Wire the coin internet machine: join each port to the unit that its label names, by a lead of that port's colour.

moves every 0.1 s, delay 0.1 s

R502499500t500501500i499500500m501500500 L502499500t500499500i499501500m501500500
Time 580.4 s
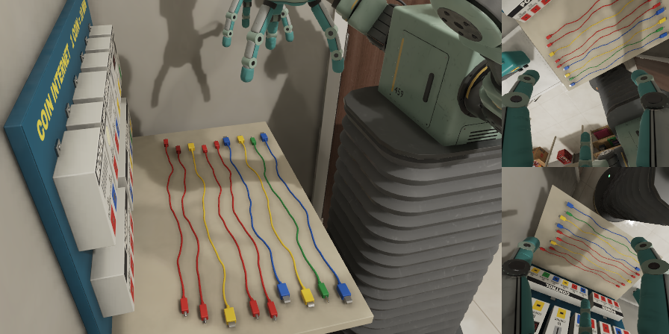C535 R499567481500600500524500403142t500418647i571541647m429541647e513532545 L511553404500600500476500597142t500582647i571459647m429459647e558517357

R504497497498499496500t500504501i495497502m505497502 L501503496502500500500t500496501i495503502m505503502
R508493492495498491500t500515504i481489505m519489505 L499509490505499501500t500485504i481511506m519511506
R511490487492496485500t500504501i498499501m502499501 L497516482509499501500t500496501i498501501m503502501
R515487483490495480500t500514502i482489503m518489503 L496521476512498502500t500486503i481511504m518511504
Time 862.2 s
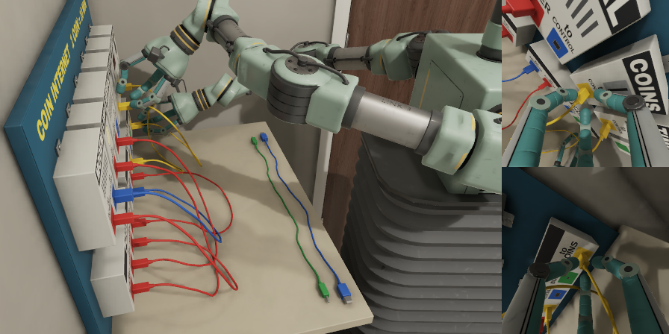C535 R424634497407531478530595508024t500481646i518510647m483510647e542606541 L434590447427565480437424484029t500523647i519489647m480489647e518565402

R502499499
R504499499
R506498499
R508497500
R511496501
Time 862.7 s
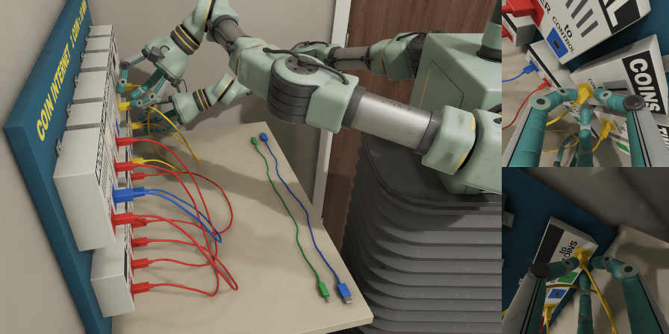C535 R425634497408531478530595508023t500481647i517510646m484509647e542606541 L434590447427565480437424484029t500523647i519489647m480489647e518565402

R513495502500500499500t500497500i502501500m497502500 L505498498t500499500m501500500
R515493502501500495500 L514493501500500499500
R516489502502500490500t500498500m498501500 L525486504501500498500
R518484502503501484500 L540479507501499496500
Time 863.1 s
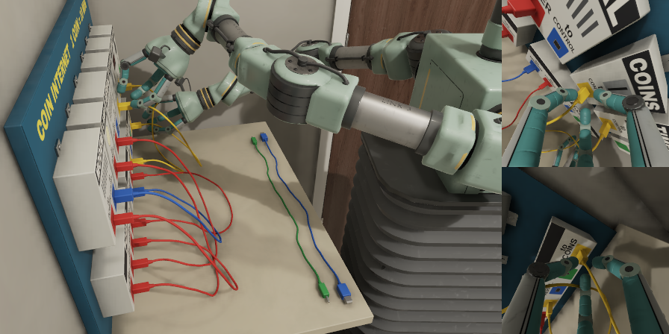C535 R428634498408532478531595508026t500479647i518511646m482510646e544605543 L434589447427565480437424484029t500523647i519489647m481489647e517565402

R522481503504503480500 L552475509502498495500
R525480503505504476500 L563479508502494494500e504481500
R528480503506505474500 L568484503502489494500e506477500
R531481502505506473500 L568491493502483493500e508470497
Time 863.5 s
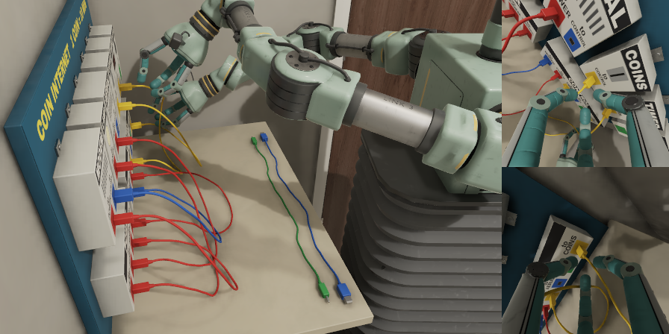C535 R433630499414548481547588510028t500478647i519511646m481511647e544591546 L447584450430569480434427482028t500522647i519489647m481489647e517561400

R535483501504508474500 L565497483503479493500
R540486500503511476500 L560504472503476493500
R543489500503514478500 L557511466503475493500
R544492499501518482500 L555518461503474494500
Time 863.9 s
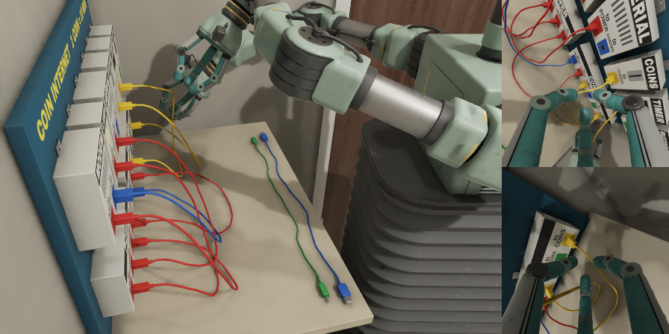C535 R443625500429569490569572509028t500478647i519511646m481511647e543578546 L466582448439574471434432468028t500522647i519489647m481489647e520551397

R544495499501522486500 L554524459503474494500
R545498498500525491500 L554529458503475495500
R547502497500526495500 L554532459502476496500
R550505496500527499500 L553535459502476497500
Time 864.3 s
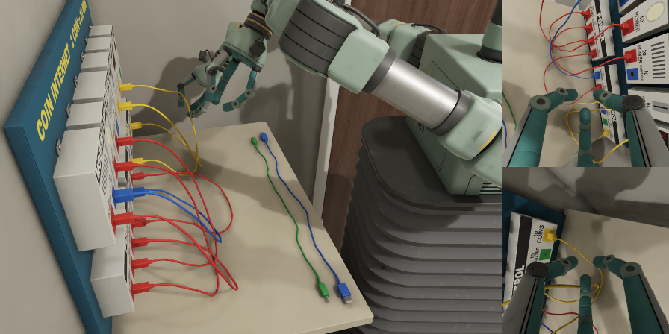C535 R456624501440580504580560495028t500478647i519511646m481511647e543571546 L483589437451578460441437450028t500522647i519489647m481489647e523539391

R553508496501527501500e499488497 L551537460501476498500e503489486
R554511496501527503500e496488494 L548539459501476498500
R553512496502527503500 L545540458501476499500
R549513496502528504500 L542542457501476499500
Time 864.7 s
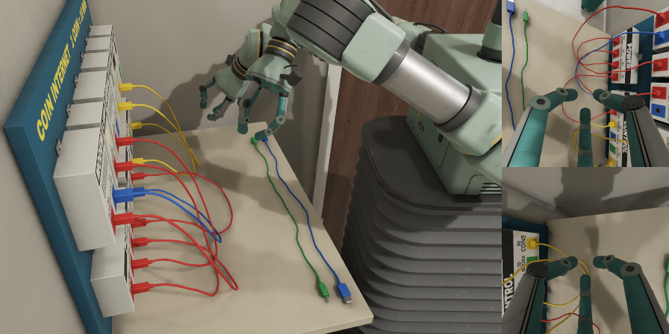C535 R471627501444580520576559473028t500478647i519511646m481511647e543567546 L498600425464579451453439436028t500522647i519489647m481489647e525534386

R545513497502528504500 L541543457500476500500
R542513498503528504500 L540544457499475500500
R541514499503528504500 L541544458497475500500
R541514500504527504500 L541543459496475501500
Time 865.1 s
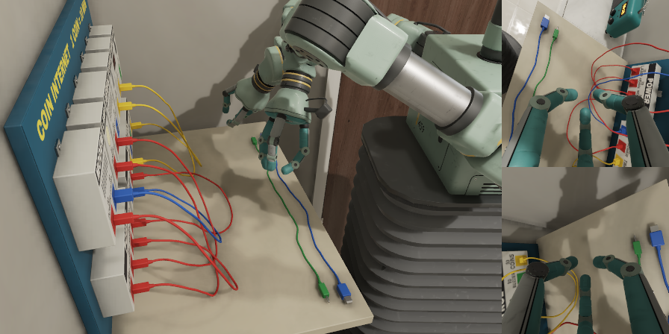C535 R485631500449578536563563455028t500478647i519511646m481511647e539563541 L511613412477580444470439426028t500522647i519489647m481489647e524534382

R540515501504527504500 L542542460494475501500e489520500
R539516501505527504500 L542543461494475501500
R537516502505527504500 L542544462493476500500
R533518502505527503500e476499464 L539543464493478500500
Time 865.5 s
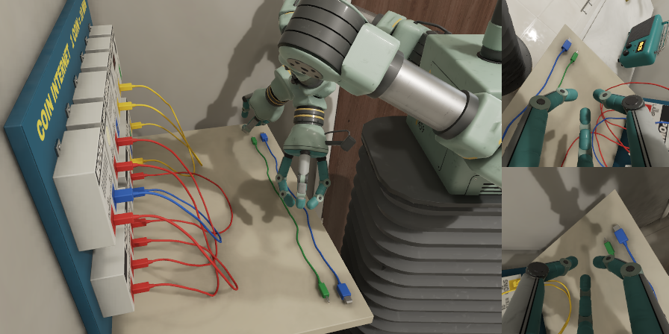C535 R497636501458574552547567442028t500478647i519511646m481511647e532558531 L523626400491576436490436424028t500522647i519489647m481489647e521539382

R529519503504526502500e480508471 L535541466494479500500
R523519503502523501500e485514480 L530538470495482500500
R518519504501520501500e489515487 L525534474497483500500
R512516504500516501500e493515493 L519527480498486500500
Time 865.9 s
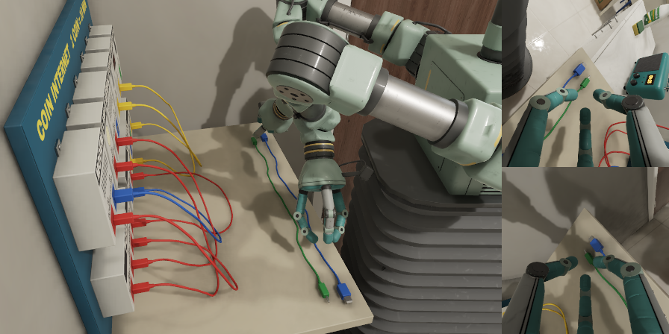C535 R507642503472571565528571435028t500478647i519511646m481511647e526558521 L534639390506572431507431428028t500522647i519489647m481489647e517548382

R508514504500513500500e496516500 L513521485499488500500
R504508503500509500500e498513502
R502504502 L504506495
hold
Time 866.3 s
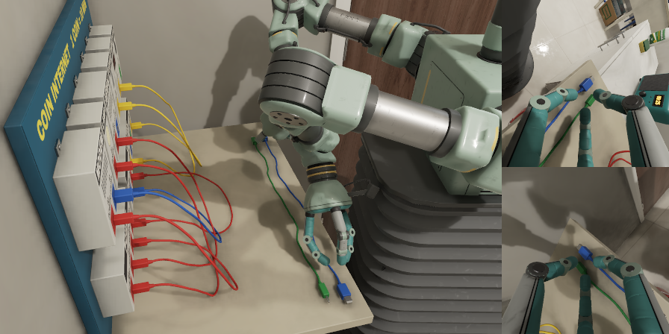C535 R510647504482570569518571432028t500478647i519511646m481511647e524562519 L539646385516571431516429431028t500522647i519489647m481489647e514554379

hold
hold
hold
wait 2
L499499500
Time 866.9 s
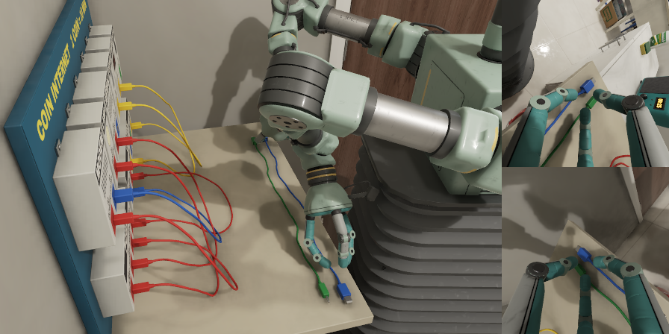C535 R510647504483571569517571431028t500478647i519511646m481511647e524563520 L539647384517571431517429431028t500522647i519489647m481489647e514555379

hold
R500498499
hold
hold
hold
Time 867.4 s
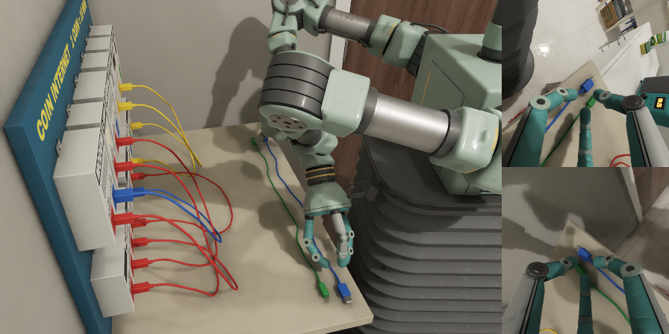C535 R510647504483571569517571431028t500478647i519511646m481511647e524563520 L539647385517571431517429431028t500522647i519489647m481489647e514555379

hold
R499502506 L503503492
R497505513 L505507484
R495509519e510520523 L507510477
R495509521e513525528 L507511475
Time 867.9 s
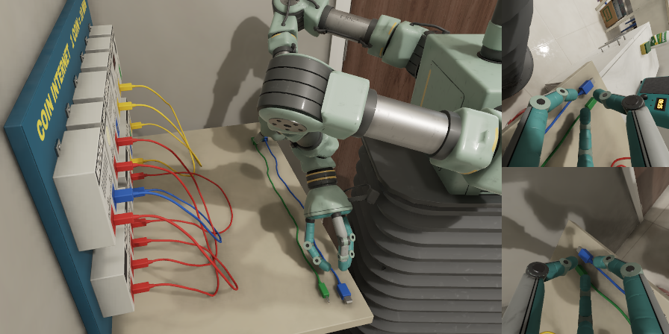C535 R509648507483571569516571431028t500478647i519511646m481511647e524564521 L539648382517571431517429431028t500522647i519489647m481489647e514556378

R496508518 L506509477
R497506515 L505507482
R501504509 L506506489
R505503505 L509505495
